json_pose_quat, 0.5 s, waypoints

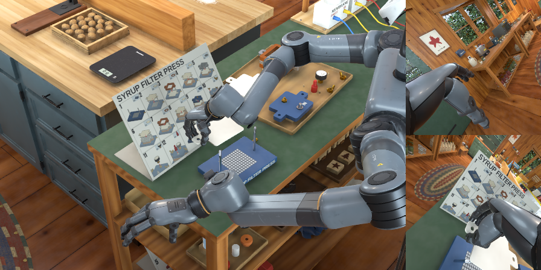R 608 45 168, 0 -1 -100, 89 -45 0, 28, tips 17 26 124, 26 70 125, 6 70 125, -13 37 59. L 548 510 271, 38 24 -89, -77 -46 -45, 96, tips 17 13 122, 29 -106 123, 6 -107 125, -18 -107 121. Base. Camera 111 1253 1294, 28 -71 -65, -94 -35 -3
{"right": {"position": [0.608, 0.045, 0.168], "rotation": [0.003, 0.851, 0.525, -0.002], "gripper": 0.028, "thumb": [0.017, 0.026, 0.124], "index": [0.026, 0.070, 0.125], "middle": [0.006, 0.070, 0.125], "ring": [-0.013, 0.037, 0.059]}, "left": {"position": [0.548, 0.510, 0.271], "rotation": [0.206, -0.847, 0.479, -0.108], "gripper": 0.096, "thumb": [0.017, 0.013, 0.122], "index": [0.029, -0.106, 0.123], "middle": [0.006, -0.107, 0.125], "ring": [-0.018, -0.107, 0.121]}, "base": [0.000, 0.000, 0.000]}

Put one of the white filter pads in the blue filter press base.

{"right": {"position": [0.544, 0.029, 0.143], "rotation": [0.009, 0.843, 0.538, -0.004], "gripper": 0.013, "thumb": [0.020, 0.052, 0.115], "index": [0.025, 0.057, 0.122], "middle": [0.006, 0.056, 0.120]}, "left": {"position": [0.547, 0.511, 0.270]}}
